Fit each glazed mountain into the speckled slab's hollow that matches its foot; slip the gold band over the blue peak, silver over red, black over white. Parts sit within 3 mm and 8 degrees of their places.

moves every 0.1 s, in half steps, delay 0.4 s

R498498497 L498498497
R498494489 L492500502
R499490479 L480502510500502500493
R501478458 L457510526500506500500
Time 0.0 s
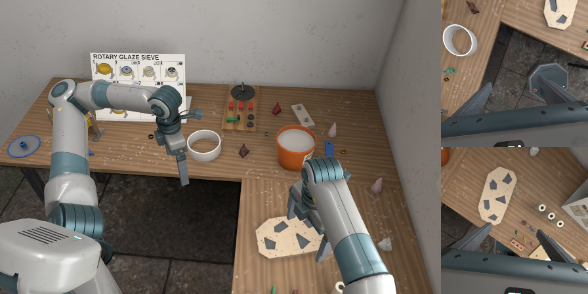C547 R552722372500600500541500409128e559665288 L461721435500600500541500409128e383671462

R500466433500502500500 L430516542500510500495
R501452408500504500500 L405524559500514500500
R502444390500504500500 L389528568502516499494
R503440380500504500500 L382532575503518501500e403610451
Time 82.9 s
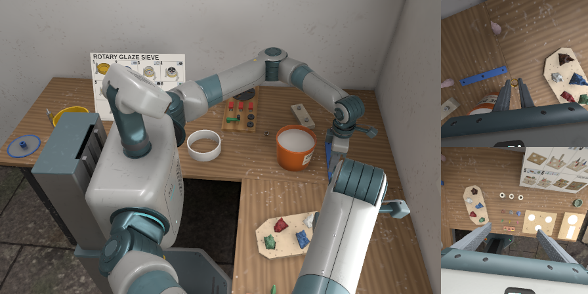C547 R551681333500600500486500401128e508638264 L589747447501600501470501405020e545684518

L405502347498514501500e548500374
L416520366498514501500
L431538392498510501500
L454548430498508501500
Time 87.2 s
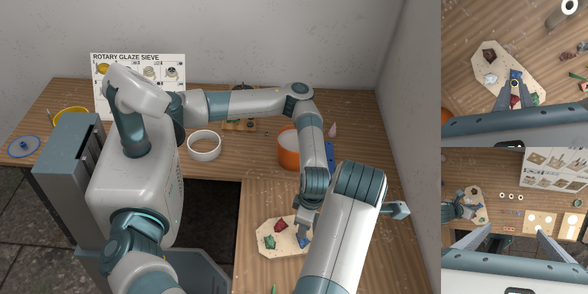C547 R551681333500600500486500401128e508638264 L560763399500600500455500411020e558694483

hold
L498502501500500500516
hold
hold
hold
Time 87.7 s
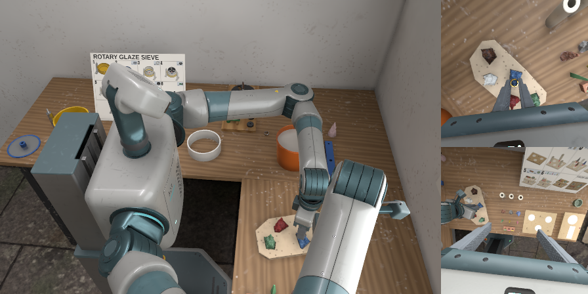C547 R550681333500600500486500401128e508638264 L560764399500600500455500411020e558695484

L497490502
L497478502
L499456510
L504430523
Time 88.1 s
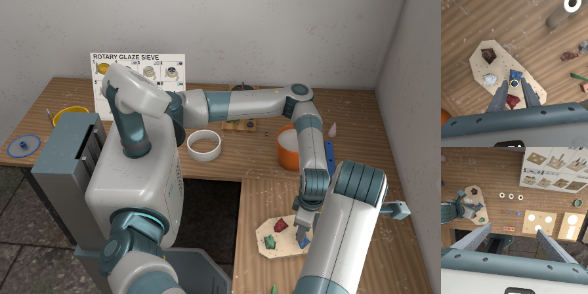C547 R551681333500600500486500401128e508638264 L560764399500600500455500411036e558695483

L507410551500500500503e491442547
L514402590e478438585
Re504502502 L517408623500500500504e462442616
L520418647
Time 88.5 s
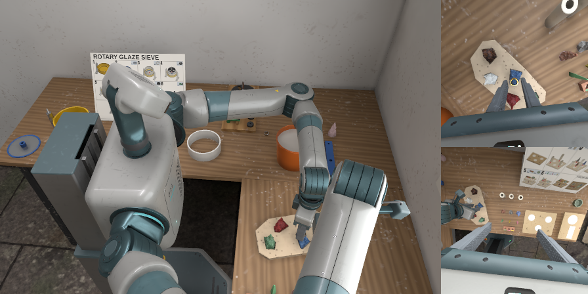C547 R551681333500600500486500401128e508638264 L560760399500600500455500411036e558692485

L522428659500500500503
L522434662
L518440666501500502503
L513448667
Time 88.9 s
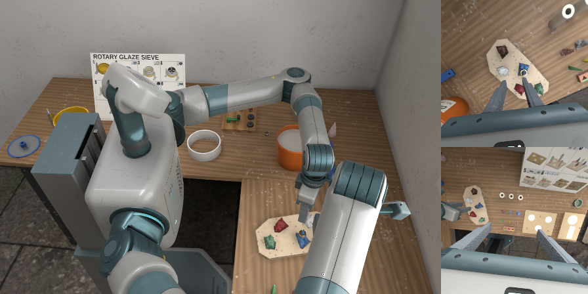C547 R551681333500600500486500401128e508638264 L562746413500600500455500411043e554682501

L506456671501500502504
L500466672e396490618
L490474676502500499503
L480486675
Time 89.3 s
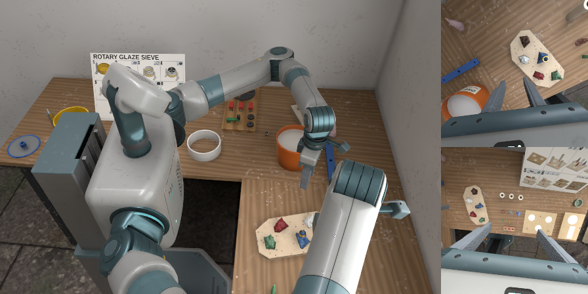C547 R551681333500600500486500401128e508638264 L566735439500600499455500411049e541678523

L472498672502500499503
L464508670
L457518670503500501504
L451524669
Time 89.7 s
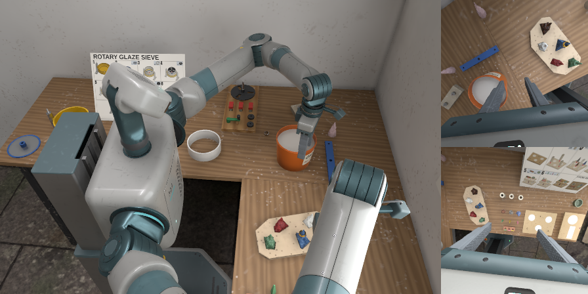C547 R551681333500600500486500401128e508638264 L566730466500600499455499411056e523678542

L449530665503498501503
L447538662
L451550645502500499503
L458566618
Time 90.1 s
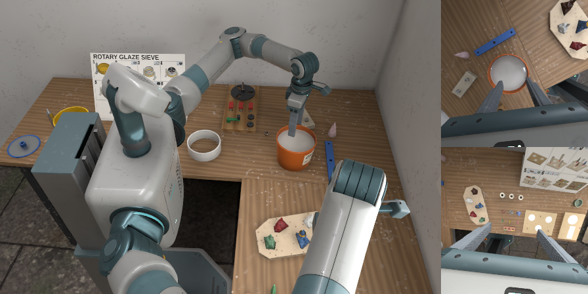C547 R551681333500600500486500401128e508638264 L561732494500600499455499411063e501681556

L471570580502500499500
L483562545
L492542518
L496522505
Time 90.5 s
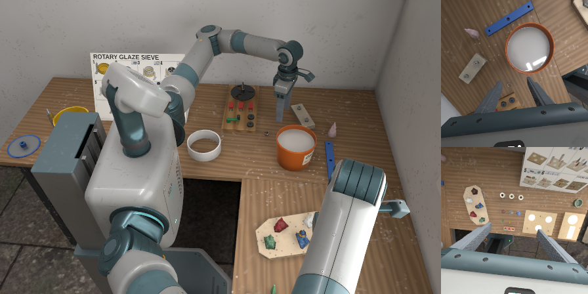C547 R550681333500600500486500401128e508638264 L554739518500600499455500411069e480683564

hold
hold
hold
hold
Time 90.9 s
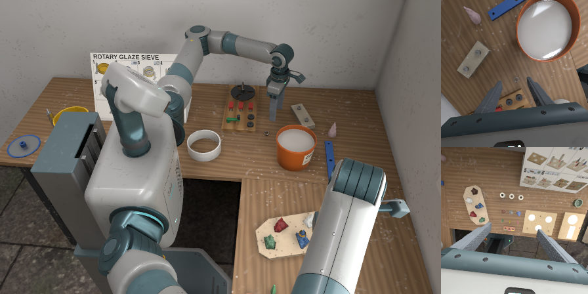C547 R551681333500600500486500401128e508638264 L551748526500600500455500411069e475684565

L499498498
hold
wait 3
L498498497
hold
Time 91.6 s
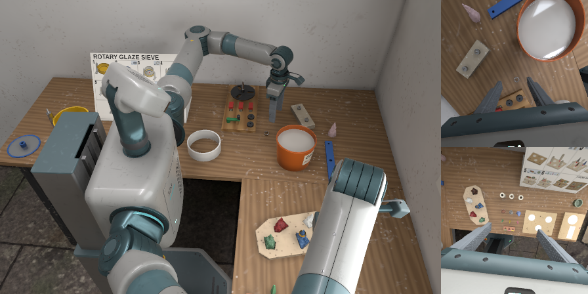C547 R551681333500600500486500401128e508638264 L551749526500600500455500411069e475684565

hold
L498496497
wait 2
L495508499500500500497
L489522502500500500491
L480546505
L472568507500500500490
L466590509
L461602509500500500492
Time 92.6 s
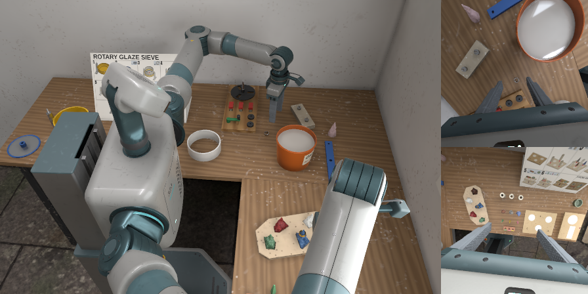C547 R551681333500600500486500401128e508638264 L551750526500600500455500411060e475684565

L469598507
L477586504500500500496
L488564503
L492546502
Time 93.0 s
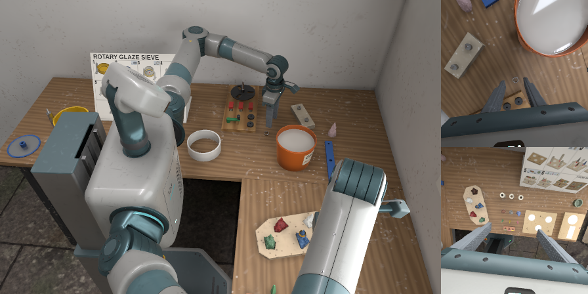C547 R551681333500600500486500401128e508638264 L546763528500600500455500411042e471685566

L496526500
hold
hold
hold
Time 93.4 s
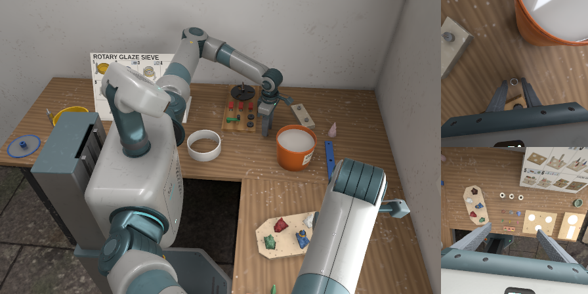C547 R551681333500600500486500401128e508638264 L544776528500600500455500411038e470687566

hold
L499496498500500500462
hold
hold
hold
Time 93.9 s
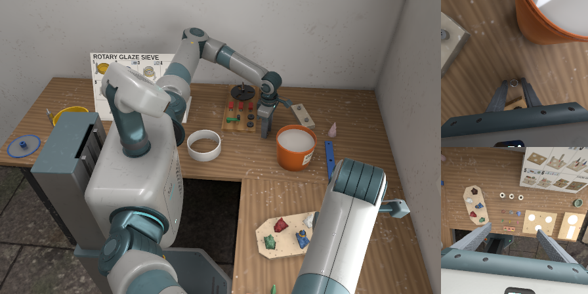C547 R551681333500600500486500401128e508638264 L543777529500600500455500411038e470687566

hold
hold
hold
hold
L498484497
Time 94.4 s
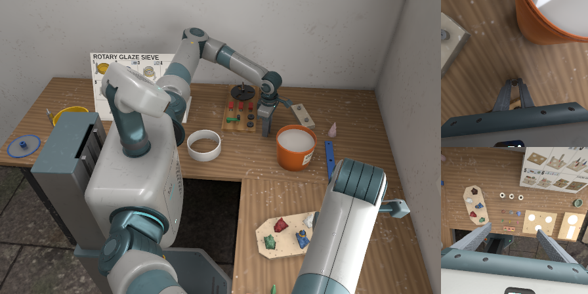C547 R551681333500600500486500401128e508638264 L543777529500600500455500411020e470687566

L498464497500502500500
L499428498
L499394498500504500500
L500360493500506500500
L504340479500506500500
L512336449501508502500
Re503502501 L518348417501510502500e578486486
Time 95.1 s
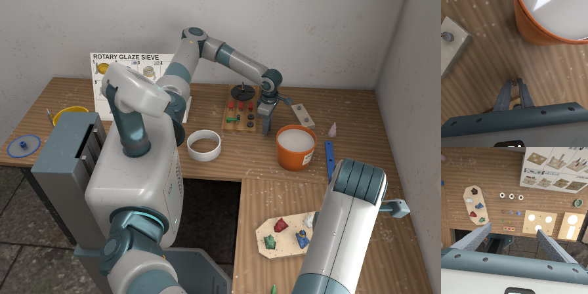C547 R551681333500600500486500401128e508638264 L544771528500600500455500411020e468685566

L528376379501512502500e614484476
L537404350501514502500e642476462
L539428330501514502500e662474448
L537450324500514500500
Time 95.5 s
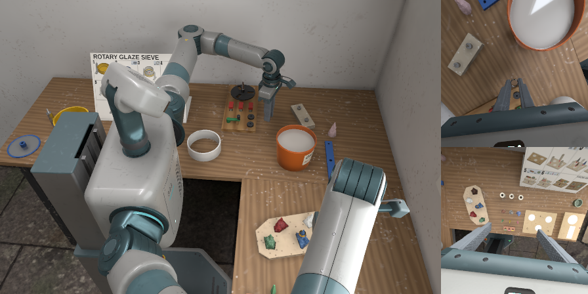C547 R550681333500600500486499401128e508638264 L545747524501600500452500413020e472684566

L532466318500514500500
L523480316497514499500
L512494313497514499500
L502508312497514499500
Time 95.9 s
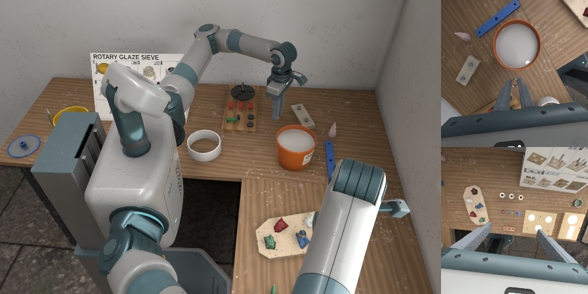C547 R551681333500600499486499401128e508638264 L551732502500600501445500416020e495680559

L490524315498514501500
L479536317498514501500e632502373
L468546321498514501500
L461554325497512499500
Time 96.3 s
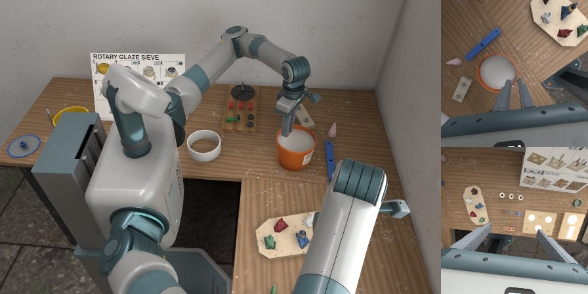C547 R551681333500600500486499401128e508638264 L555729473500600501439501421020e520678544

L456564328497512499500
L456570336497512499500
L461580356497512499500
L468586384497510499500
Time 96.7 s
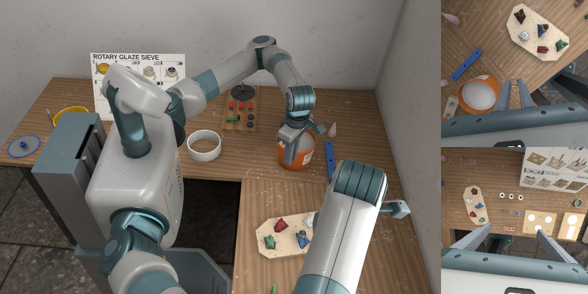C547 R551681333500600500486500401128e508638264 L552735444499600501433500425020e541678523

L478578427
L487562463
L494538490
L497520499
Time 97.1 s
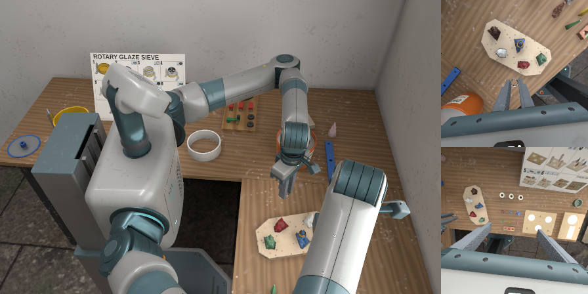C547 R551681333500600500486500401128e508638264 L546747418500600501429500430020e554686500

hold
hold
hold
hold
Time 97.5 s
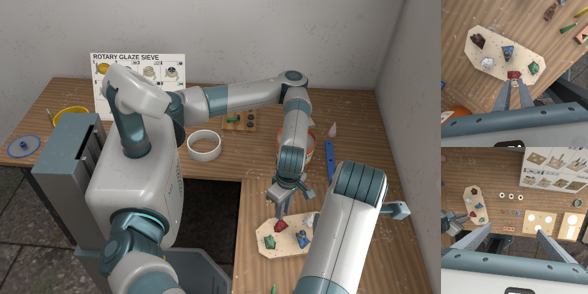C547 R551681333500600500486500401128e508638264 L544756412500600500427500431020e555691496

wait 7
L497500502
L498500504
hold
hold
hold
hold
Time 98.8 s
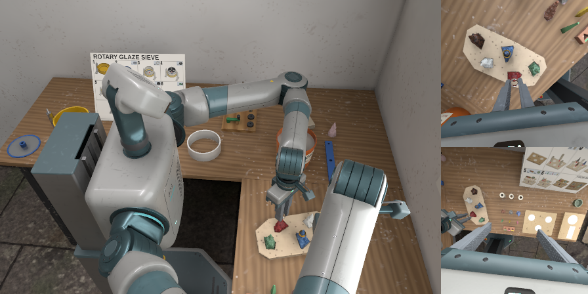C547 R551681333500600500486500401128e508638264 L544757412500600500427500431020e555692496

L498500501
L498502501
L498506501
L498508501
L498510501502500499500
L499512503
L498512501
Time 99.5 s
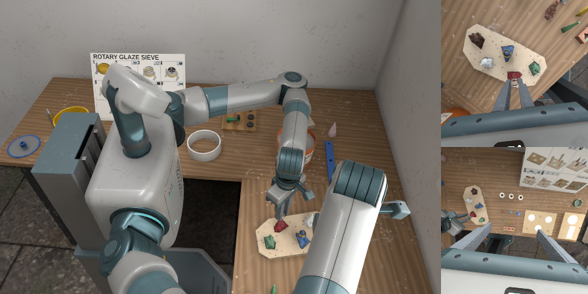C547 R551681333500600500486500401128e508638264 L544757412500600500427500431020e555692496

L498512501
L498512501
L498512501
L498512501
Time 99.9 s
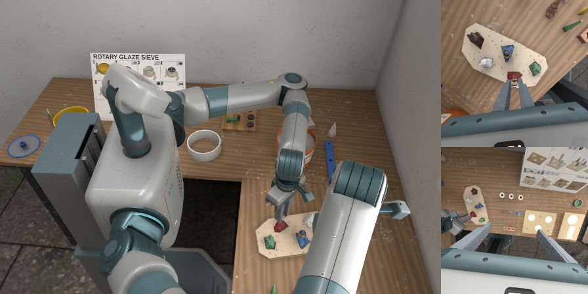C547 R551681333500600500486500401128e508638264 L545759412500600501427500431020e555693496

L498512501
L498512501
L498512501
L498512501
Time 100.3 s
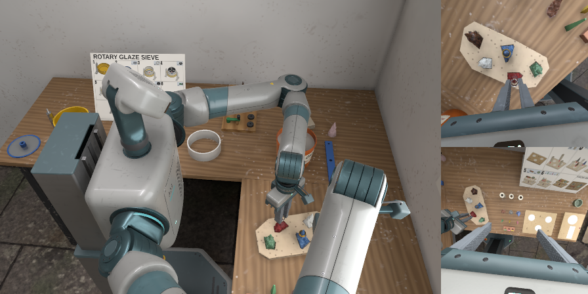C547 R551681333500600500486500401128e508638264 L544762412500600501427501431020e555695495

L498512501
L498510501
L498508501
hold
